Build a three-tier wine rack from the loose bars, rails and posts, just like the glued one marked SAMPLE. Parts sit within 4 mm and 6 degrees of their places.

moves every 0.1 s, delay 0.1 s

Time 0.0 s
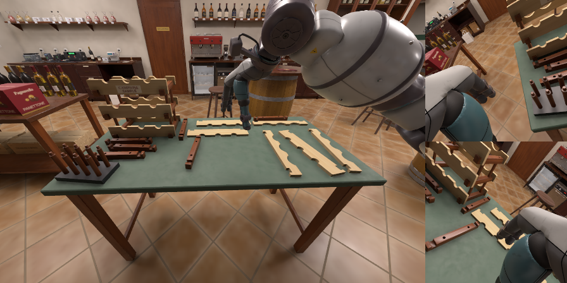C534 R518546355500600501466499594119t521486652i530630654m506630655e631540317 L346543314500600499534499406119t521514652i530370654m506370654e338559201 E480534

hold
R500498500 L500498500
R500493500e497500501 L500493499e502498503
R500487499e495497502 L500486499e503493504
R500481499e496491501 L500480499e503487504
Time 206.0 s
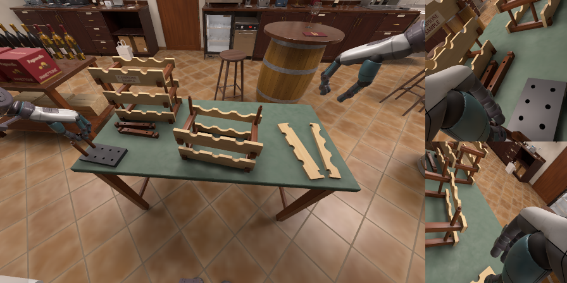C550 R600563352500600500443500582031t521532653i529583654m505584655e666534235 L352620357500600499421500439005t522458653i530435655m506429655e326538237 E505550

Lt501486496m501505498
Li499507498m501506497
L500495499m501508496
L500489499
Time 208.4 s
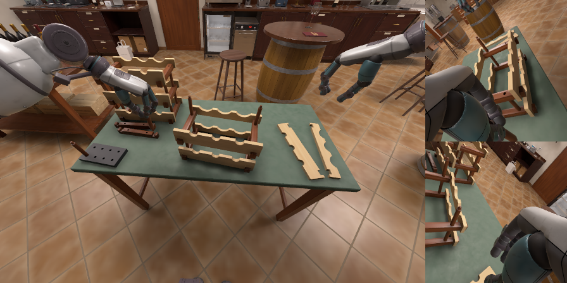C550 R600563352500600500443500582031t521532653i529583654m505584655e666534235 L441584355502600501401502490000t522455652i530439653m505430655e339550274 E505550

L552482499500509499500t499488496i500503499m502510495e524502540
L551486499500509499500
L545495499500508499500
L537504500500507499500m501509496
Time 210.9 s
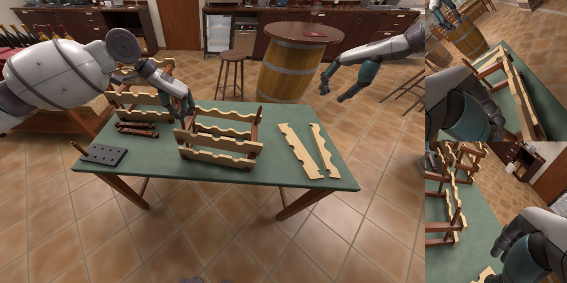C550 R600563352500600500443500582031t521532653i529583654m505584655e666534235 L469589355503600502400502507002t522456653i530439654m505429655e354556294 E505550

Lt500501500i500498500
L500499500i500498500m500500499
L500490500t500503500i500496500m500497500
L498480499500499500500t500507500i500487501m501493499
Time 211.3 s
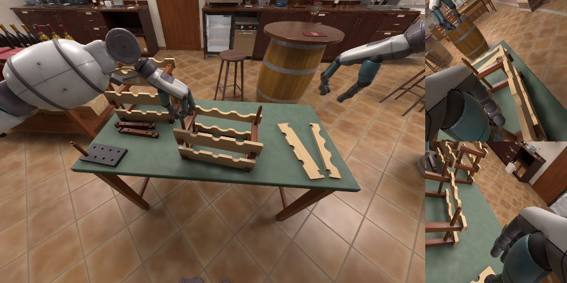C550 R600563352500600500443500582031t521532653i529583654m505584655e666534235 L468589355502600501400502507005t522458653i530437653m505427655e354556294 E505550

L490473499500497500500t500511500i500484501m501490500
L478471498500494500500t500512501i500482501m500490500
L462477496499490500500t500511500i500486500m500491500e477484473
L450487495499488500500t500506500e470484461
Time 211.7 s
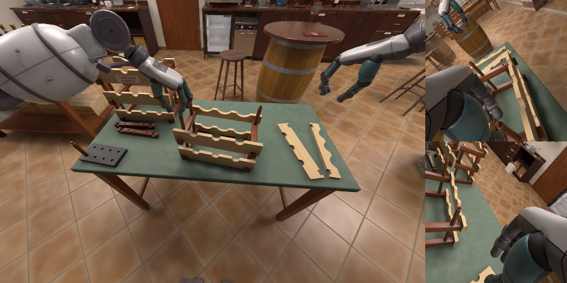C550 R600564352500600500443500582031t521532653i529583654m505584655e666534235 L462578354502600502400502501032t522469653i530418654m506416655e348551288 E505550

L444498495500486500500t500502500i500496500
L444503495500486500500t500499500
L445507495499486500500
L445509496499485500500
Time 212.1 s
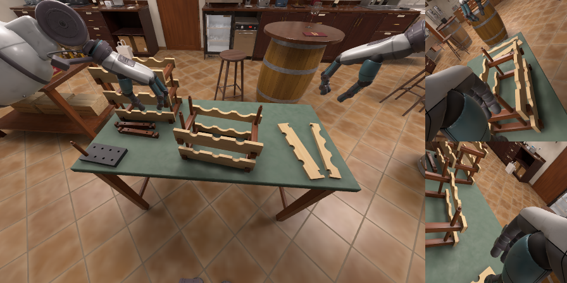C550 R600563352500600500443500582031t521532653i529583654m505584655e667534235 L439577352502600501402502480040t522473653i530412654m506412654e336546267 E505550

L445511496499485501500
L445511495499486501500
L445512495500486500500
L445513495500486500500
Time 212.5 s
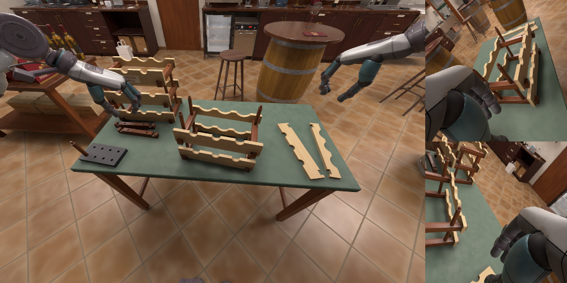C550 R600563352500600500443500582031t521532653i529583654m505584655e666534235 L412582350502600501410502457040t522472653i530412654m506412654e328540247 E505550

L445513495499486501500
L445514495499486501500
L446515495500486501500
L446515495500486501500
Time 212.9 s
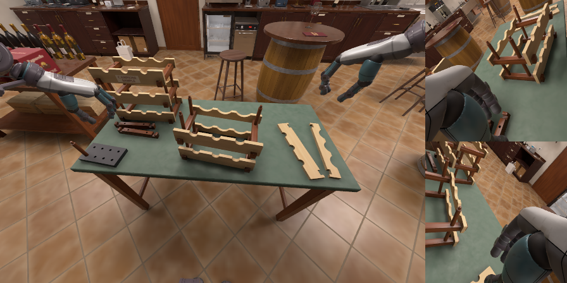C550 R600563352500600500443500582031t521532653i529583654m505584655e666534235 L392587349502600500419501441040t522472653i530412654m506412654e325533230 E505550

L446515495500486501500e498489471
L446517495500486501500
L448520496500487500500
L450524495499487500500
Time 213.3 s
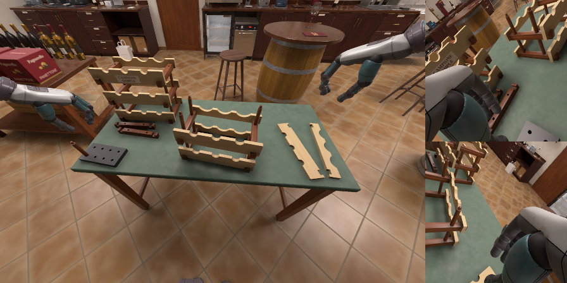C550 R600563352500600500443500582031t521532653i529583654m505584655e666534235 L369595347501600500433501426040t522472653i530412654m506412654e325528220 E505550

L456526496499488501500
L464528497500491501500
L478526498500494501500
L489522499
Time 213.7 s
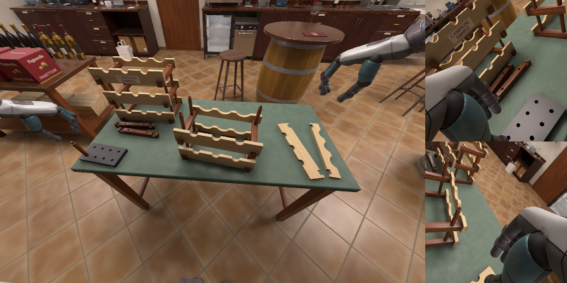C550 R600563352500600500443500582031t521532653i529583654m505584655e666534235 L351607345502600499446500416040t522472653i530412654m506412654e325527217 E505550

L497513500
hold
hold
hold
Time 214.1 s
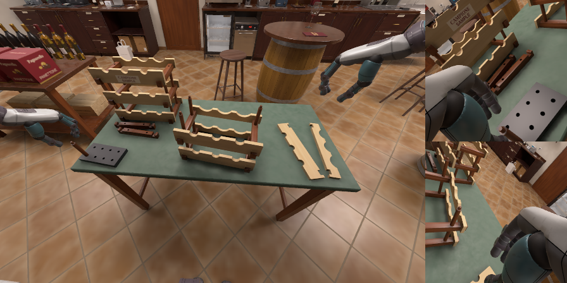C550 R600563352500600500443500582031t521532653i529583654m505584655e666534235 L350610345501600499447499415040t522472653i530412654m506412654e325527217 E505550

L500506500t500499500i500501500m500502500
L500513500t500496500i500504500m500505500
L500518500t500496500
L500518500t500496500i500504500m500505500
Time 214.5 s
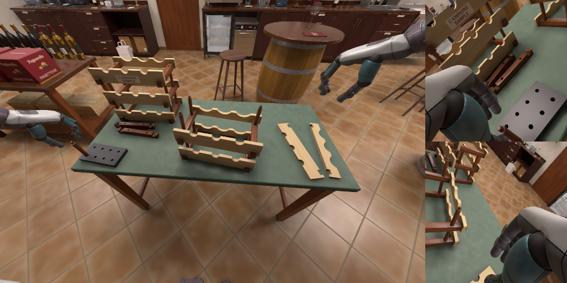C550 R600563352500600500443500582031t521532653i529583654m505584655e666534235 L350614345501600499447499415035t522470653i530415654m506415654e325528218 E505550

L500517500t500497500i500504500m500505500
L500514500t500497500i500504500m500505500
L501508500t499497500i500504500m500505500
Lt499497500i500504500m500505500
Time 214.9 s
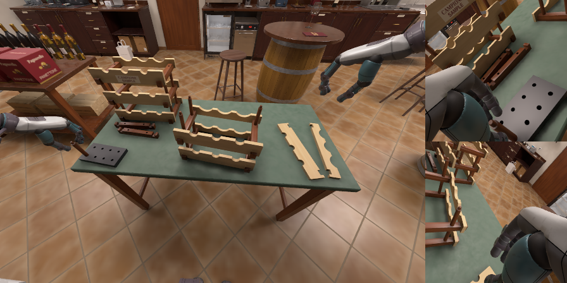C550 R600563352500600500443500582031t521532653i529583654m505584655e666534235 L350621345501600499447499415024t522466653i530420654m506422654e325529220 E505550

L500500499t500496500i500504500m500505500
Lt500496500i500504500m500505500
Lt500496500i500504500m500505500
Lt500496500i500504500m500505500
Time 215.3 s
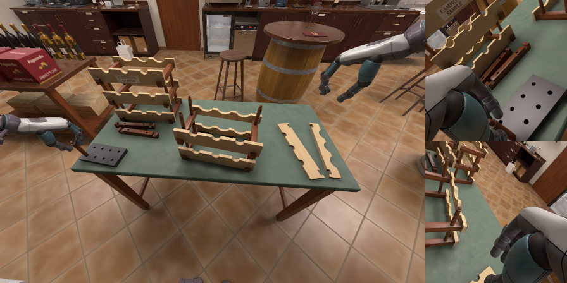C550 R600563352500600500443500582031t521532653i529583654m505584655e666534235 L350621345501600499447499415015t521462653i530425654m506427655e325528220 E505550

Lt500496500i500504500m500505500
Lt500496500i500504500m500505500
Lt500501500i500505500m500500499
Li500505500
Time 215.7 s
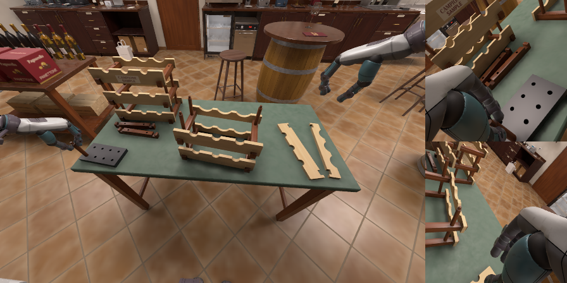C550 R600563352500600500443500582031t521532653i529583654m505584655e666534235 L350621345501600499447499415008t522459653i530430655m506431655e325528220 E505550

L500500500t500499500i500501500m500502499
L500495500t500492499i500501499m500504500
L500489500t501489497i500502498m500504499
L501484500t501489497i500504498m500504498
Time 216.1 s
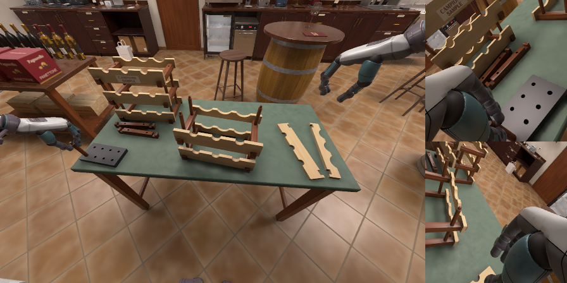C550 R600563352500600500443500582031t521532653i529583654m505584655e666534235 L350619345501600499447499415006t522458653i530431654m506432655e325528219 E505550

L504481500t500490497i500505498m500505498
L512476500501503500500
L522472500501506500500e500501496
L534470500500508500500e500502501
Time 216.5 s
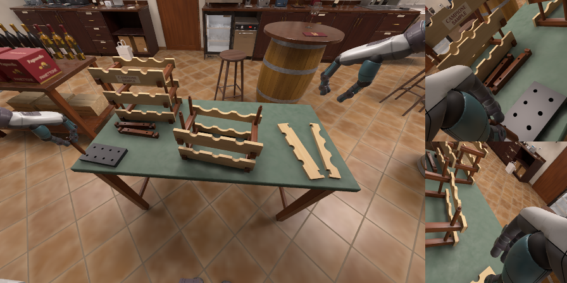C550 R600563352500600500443500582031t521532653i529583654m505584655e666534235 L355608345501600500443500418005t522457653i530432654m506432655e325527217 E505550

L542471499500510500500m501505497e500503505
L547473499500511500500t500490497i499505498m501506497e500504509
L548475499500512499500t500488496i499506498e499508510
L549477498499512499500e500507516
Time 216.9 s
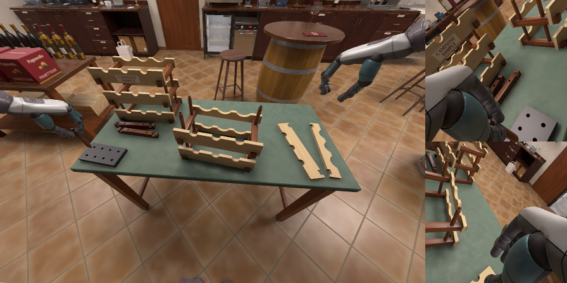C550 R600563352500600500443500582031t521532653i529583654m505584655e666534235 L374597344500600500431500428005t522457653i530432654m506432655e324529220 E505550

L550477499500512499500t500487496i500507498m500507497e500507518
L551481498500512499500
L551478499500512499500
L551481498499512499500
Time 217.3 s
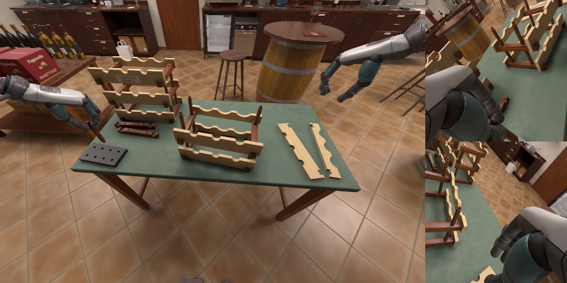C550 R600563352500600500443500582031t521532653i529583654m505584655e666534235 L393588343501600501420501439004t522457653i530432654m506432655e325532228 E505550

L551482499500513499500
L551482499500513499500
L552483499500512499500t500489497i499505498
L553484499500512499500t500490498i499504499
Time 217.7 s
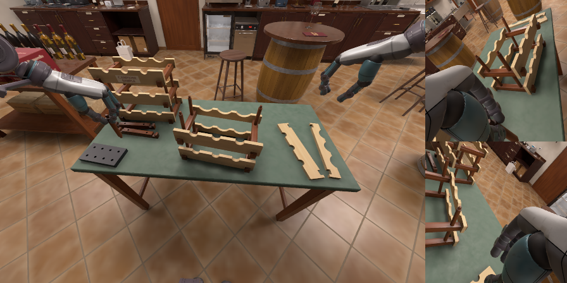C550 R600563352500600500443500582031t521532653i529583654m505584655e666534235 L417580342501600500410501457004t522457653i530433654m505432655e327538243 E505550

L553485498500513499500t500492498i500503499m501506497e512512544
L552486498500513500500
L553487498500513500500
L553489498500513499500
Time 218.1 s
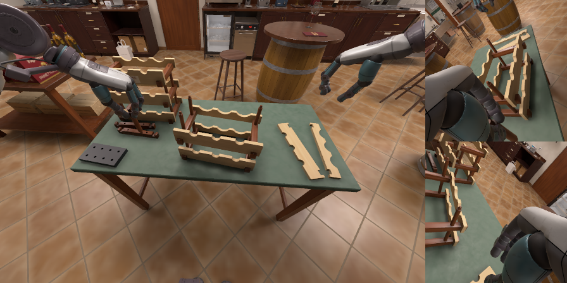C550 R600563352500600500443500582031t521532653i529583654m505584655e666534235 L437574341501600501404501473004t522457653i530432654m506432655e333543263 E505550

L553489499500513499500
L553490499500513499500e527507549
L554491498500513499500t499490497
L554492498500513499500
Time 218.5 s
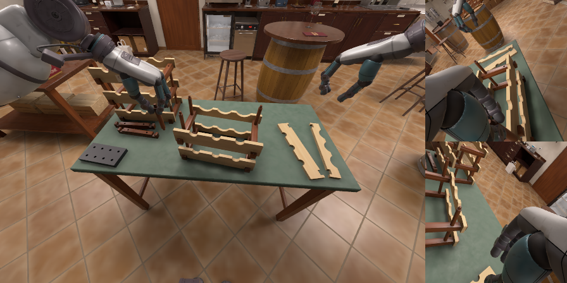C550 R600563352500600500443500582031t521532653i529583654m505584655e666534235 L460570340502600500400502493004t522457653i530432654m506432655e345547284 E505550

L555494498500512500500
L554495498500512500500i499504498m500507496e539503546
L554495498501513499500e541501543
L554496498501513499500t500489496i499505498m501508496e544503541
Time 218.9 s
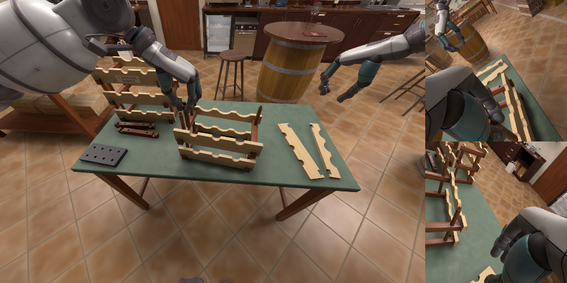C550 R600563352500600500443500582031t521532653i529583654m505584655e666534235 L483567339502600500401502511004t522457653i530432654m505432654e362549304 E505550

L555498498500513499500t500488496e547503539
L555500498500513499500
L554501498501513499500
L554504498501513499500
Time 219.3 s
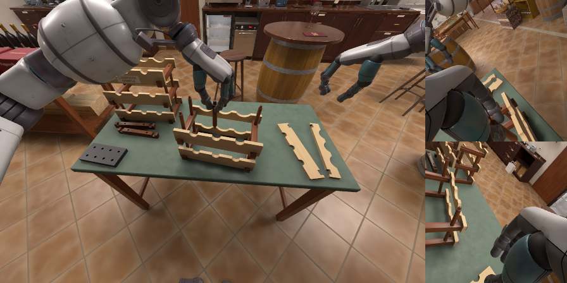C550 R600563352500600500443500582031t521532653i529583654m505584655e666534235 L509567338503600500406503533004t522457653i530432654m506432654e384551320 E505550

L554507498501513500500e553502527
L552512497500512500500e552503523
L549518497500512499500e548507518
L540526498501510499500
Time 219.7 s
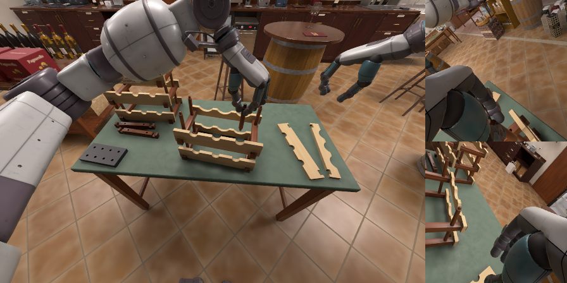C550 R600564352500600500443500582031t521532653i529583654m505584655e666534235 L531572337503600499414503550004t522457653i530432654m506432654e406553330 E505550

L529530500501507499500
L515528500
L505522499
L501512500501500500500
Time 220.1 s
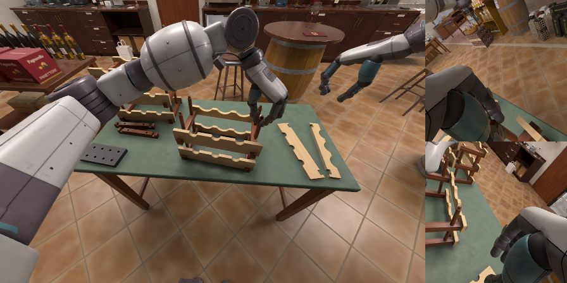C550 R600563352500600500443500582031t521532653i529583654m505584655e666534235 L539582337503600499417503556004t522457653i530432654m506432654e414560331 E505550

hold
hold
hold
L500502501
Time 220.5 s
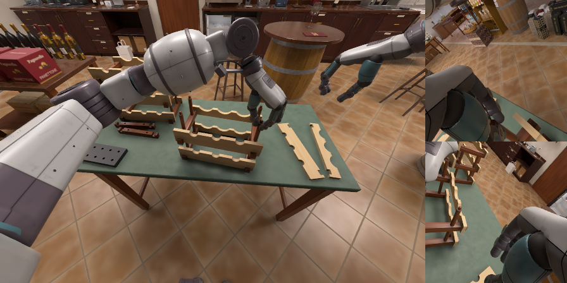C550 R600563352500600500443500582031t521532653i529583654m505584655e666534235 L540584337503600500417503556004t522457653i530432654m506432654e414560331 E505550

L500504502
L500507501t499488496m500509495
L500508500
L500510500
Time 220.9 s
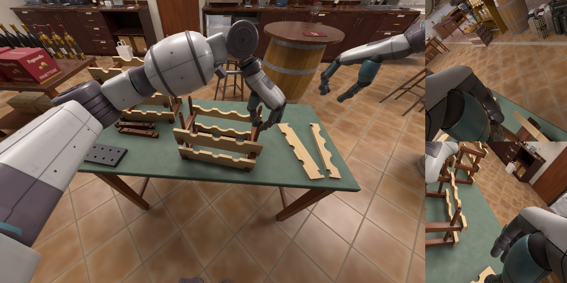C550 R600563352500600500443500582031t521532653i529583654m505584655e666534235 L540586337503600500417503556004t522457653i530432654m505433654e414562331 E505550

L500510500
L500507500
hold
hold
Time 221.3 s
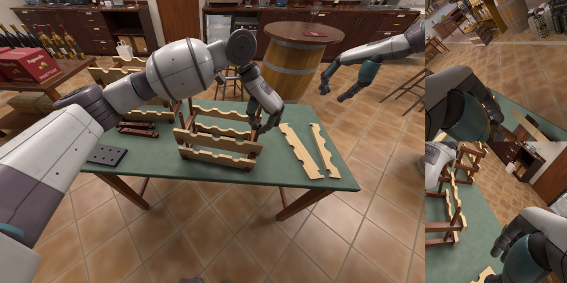C550 R600563352500600500443500582031t521532653i529583654m505584655e666534235 L540589337503600500417503556004t522456653i530432654m505433654e414563330 E505550

L500500500t499491498i500504499m501507497
Lt500497499i500501500m500502499
Lt500501500i500499500m500499500
hold
Lt500501500i500499500m500499500
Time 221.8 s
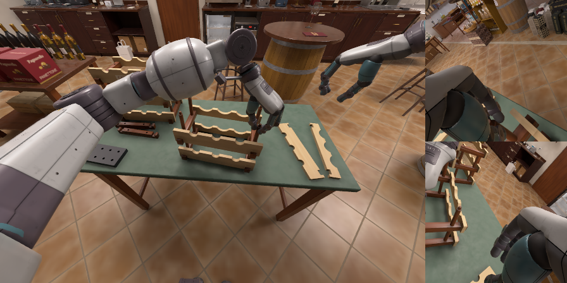C550 R600563352500600500443500582031t521532653i529583654m505584655e666534235 L540589337503600500417503556007t522458653i530431654m505431654e414563330 E505550

L500499500i500499500
L500490500t500503500i500497500m500497500
L497481501500499500500t500507500i500491500m500490500e498487502
L487473504500494500500t500510500i500487500m501486500e485483499
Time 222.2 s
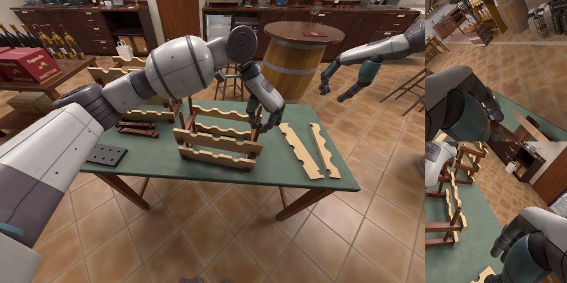C550 R600563352500600500443500582031t521532653i529583654m505584655e666534235 L539585337503600500417503556014t522461653i530427654m505427654e414561331 E505550

L474471508500489500500t500511500i500487500m501486500e472483495
L461475512499485500500t499511500i500488500m501488500e460486489
L454481515499482500500t499509500i500491500m500491500e454488484
L452486516499481500500t500505500e450491479
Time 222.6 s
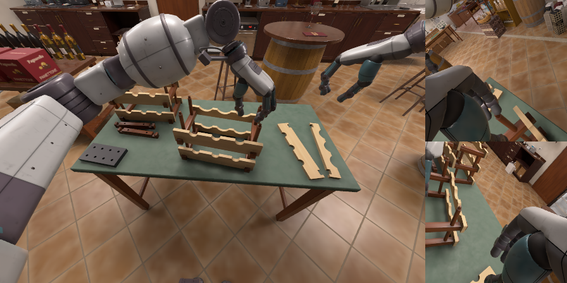C550 R600563352500600500443500582031t521532653i529583654m505584655e666534235 L525575342503600500407502537043t521474653i530411654m506411654e398554327 E505550

L453490515500481500500t500501500e452493477
L453493515500481500500e454493475
L453495515499480500500e457494474
L453497515499480500500e458494472
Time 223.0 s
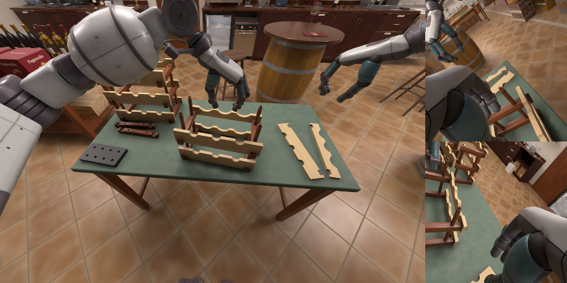C550 R600564352500600500443500582031t521532653i529583654m505584655e666534235 L505571349503600500400503508047t521476653i530409654m506408654e378551316 E505550

L453500515500481501500e462494472
L452502515500481501500e463495470
L453505515500481500500e466496469
L453508515500481500500e468497468
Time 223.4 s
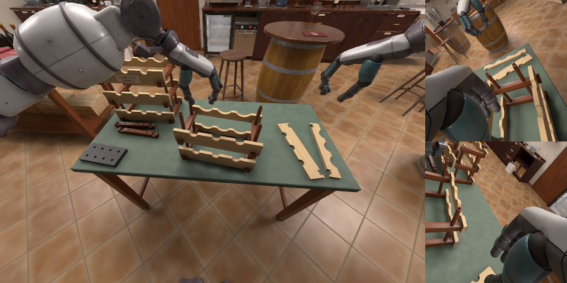C550 R600563352500600500443500582031t521532653i529583654m505584655e666534235 L485572356502600501402502480047t521476653i530409654m506408654e361549303 E505550

L453511515499481501500e470497468
L453514515499481501500e472498468
L453517515500481500500e474500467
L453520515500480500500e475499467
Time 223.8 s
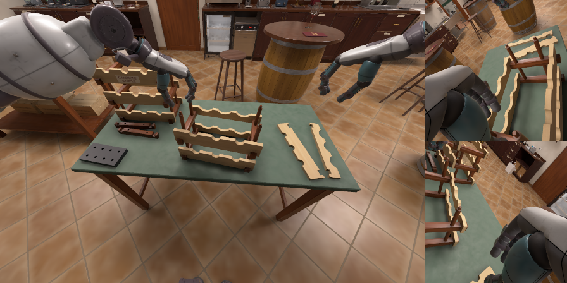C550 R600564352500600500443500582031t521532653i529583654m505584655e666534235 L462579363502600500414501449047t521476653i530409654m506408654e349549289 E505550

L452522515500480501500
L453524515500481501500
L454526515500481501500
L455530515500481501500
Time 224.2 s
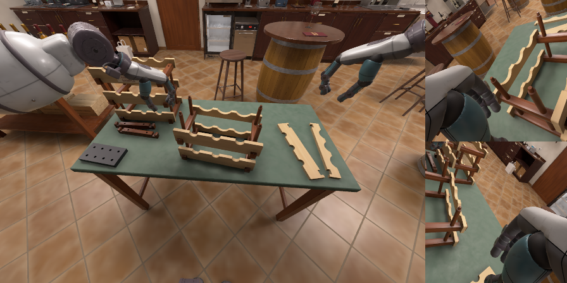C550 R600563352500600500443500582031t521532653i529583654m505584655e666534235 L442590370501600499432500426047t521476653i530409654m506408654e341549277 E505550

L456532514501482501500
L456533514500482501500
L457533514500482501500e492499483
L458535514500483500500
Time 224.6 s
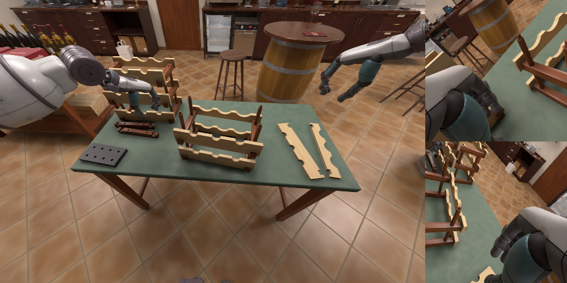C550 R600563352500600500443500582031t521532653i529583654m505584655e666534235 L426602375501600499451499413047t521476653i530409654m506408654e336550268 E505550

L459536513501483500500
L461539512500484501500
L464540512500485501500
L471542510500488501500
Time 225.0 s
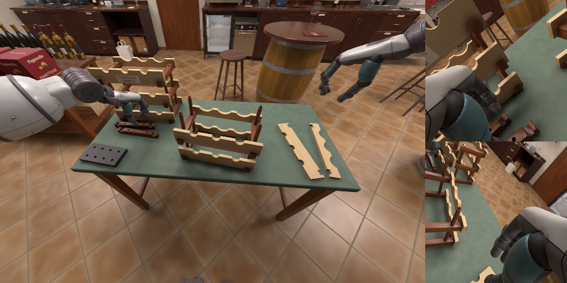C550 R600563352500600500443500582031t521532653i529583654m505584655e666534235 L409618381501600498474499404047t521476653i530409654m506408654e335552264 E505550

L480541507501492501500
L490534504501496501500
L497525501
L501513500
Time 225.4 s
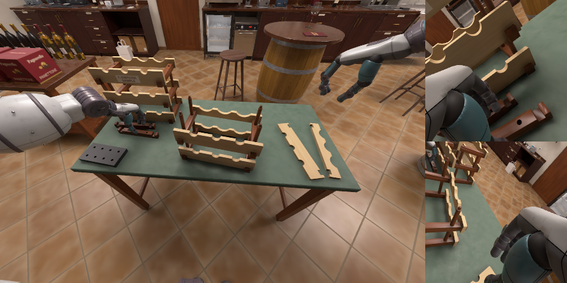C550 R600563352500600500443500582031t521532653i529583654m505584655e666534235 L403633383500600499481499402047t521476653i530409654m506408654e335556263 E505550

hold
L501500500
hold
L500501500t500498500m500502500
L500505501t500495500i500503500m500505500e501498503
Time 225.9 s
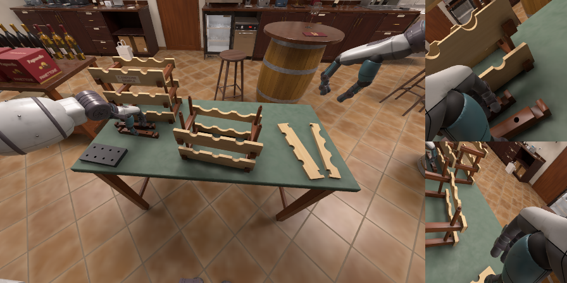C550 R600563352500600500443500582031t521532653i529583654m505584655e666534235 L403634383500600499481499402046t521475653i530409654m506409654e335556263 E505550

L500510501t500495500
L501513500t500496500i500503500m500505500
L501514499t500496500i500503500m500505500
L500513500m500505500
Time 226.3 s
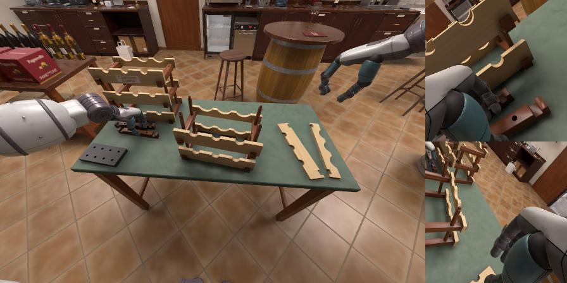C550 R600563352500600500443500582031t521532653i529583654m505584655e666534235 L404639383500600499481499402036t522470653i530413654m506415654e336557264 E505550

L499511500t500497500i500503501m500505500
L499510499t500496500i500503500m500504500
Li500504500m500504500
Lt500496500i500505500m500503501
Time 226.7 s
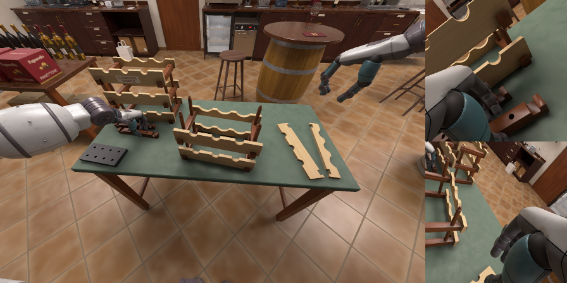C550 R600563353500600500443500582031t521532653i529583654m505584655e666534235 L404640384500600501481501402026t522466653i530416654m506423653e336558265 E505550

Lt500501500m500496501
Li500504500
Li500505500
Li500505500m500496502
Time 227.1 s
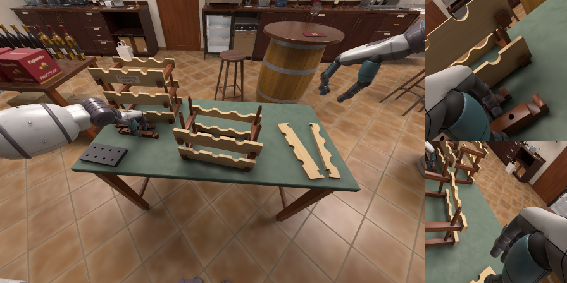C550 R600563352500600500443500582031t521532653i529583654m505584655e666534235 L404640383500600501481501402024t522467653i530421655m506424652e336558265 E505550

Li500505500
L499507500i500505500
L499498499t500494499i500503499m500497501
L500487498t501485496i500507497m500501500
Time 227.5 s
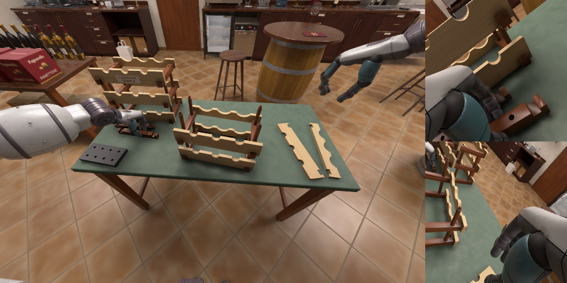C550 R600563352500600500443500582031t521532653i529583654m505584655e666534235 L403639383500600501481501402023t521467653i530426655m506422654e336557264 E505550

L504471494498504499500t502476493i500512495m500505498
L510458487499509500500t503477493i499514494
L515454479500514500500i499515495m500506498
L520455475500517499500
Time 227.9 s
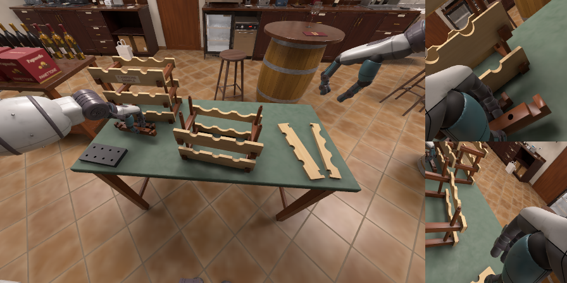C550 R600563352500600500443500582031t521532653i529583654m505584655e666534235 L406627379500600500473500404019t521463652i530425654m506422653e333552260 E505550

L522459475500519499500i500516495
L523463477499519499500
L524466479499519499500
L525467481500520500500
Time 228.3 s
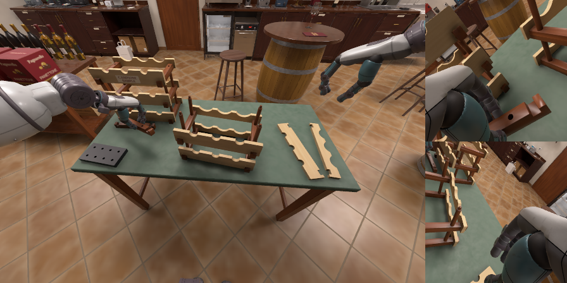C550 R600563352500600500443500582031t521532653i529583654m505584655e666534235 L417608367501600500445501417019t521463652i530426655m506423653e331547256 E505550

L526468483500520500500e501493505
L527468485499520499500
L527470488499520499500
L527472489499519499500
